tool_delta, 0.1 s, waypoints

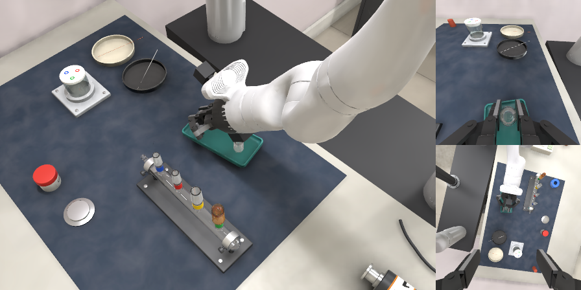R -113 259 567, 3 99 -12, -56 -9 -83, 85. L -54 610 504, -53 68 51, 69 0 72, 22. Camera 1451, -3 82 58, 100 4 0

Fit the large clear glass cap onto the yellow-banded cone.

L535471429500500499478
